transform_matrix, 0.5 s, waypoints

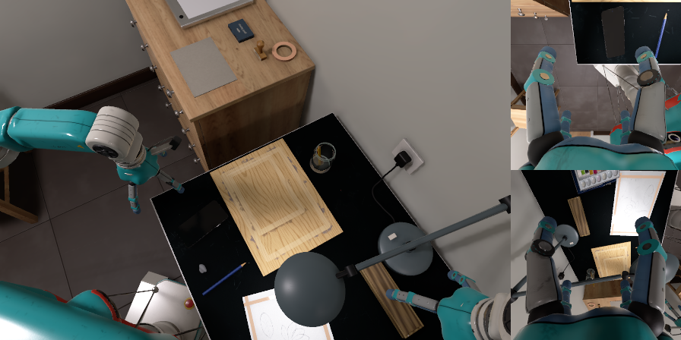R 292 -586 430, 3 -2 -100, 22 97 -1, 126, tips 0 -73 123, 72 0 123, 0 72 123, -72 0 123. L 418 -13 269, 0 0 -100, 0 -100 0, 126, tips 0 73 123, 73 0 123, 0 -73 123, -73 0 123. Camera 224 -321 956, 39 12 -92, 29 -96 0
right matrix: -0.974 0.224 0.035 0.292 0.223 0.975 -0.022 -0.586 -0.039 -0.014 -0.999 0.430; gripper: 0.126; thumb: 0.000 -0.073 0.123; index: 0.072 0.000 0.123; middle: 0.000 0.072 0.123; ring: -0.072 0.000 0.123
left matrix: 1.000 0.000 -0.002 0.418 0.000 -1.000 0.000 -0.013 -0.002 0.000 -1.000 0.269; gripper: 0.126; thumb: 0.000 0.073 0.123; index: 0.073 0.000 0.123; middle: 0.000 -0.073 0.123; ring: -0.073 0.000 0.123

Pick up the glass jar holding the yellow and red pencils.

right matrix: -0.837 0.535 0.112 0.305 0.547 0.827 0.131 -0.656 -0.022 0.171 -0.985 0.342
left matrix: 1.000 0.000 -0.001 0.418 0.000 -1.000 0.000 -0.013 -0.001 0.000 -1.000 0.269
